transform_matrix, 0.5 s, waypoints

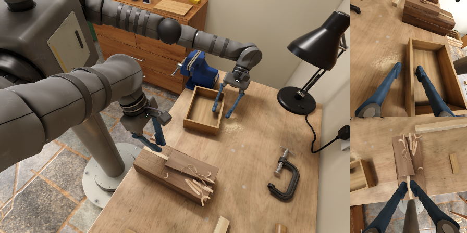R 401 -241 1029, 30 -13 -94, -38 -92 0, 8. L 637 -4 917, -34 -63 -70, -93 35 13, 45. Camera 457 -511 1544, -2 59 -80, 100 7 3
right matrix: 0.874 -0.381 0.303 0.401 -0.359 -0.925 -0.129 -0.241 0.329 0.004 -0.944 1.029; gripper: 0.008
left matrix: -0.164 -0.927 -0.336 0.637 -0.689 0.352 -0.633 -0.004 0.705 0.128 -0.697 0.917; gripper: 0.045

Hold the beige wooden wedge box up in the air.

right matrix: 0.874 -0.379 0.302 0.401 -0.358 -0.925 -0.126 -0.241 0.328 0.002 -0.945 1.028; gripper: 0.009
left matrix: -0.165 -0.928 -0.335 0.638 -0.690 0.351 -0.633 -0.004 0.705 0.127 -0.698 0.917; gripper: 0.000
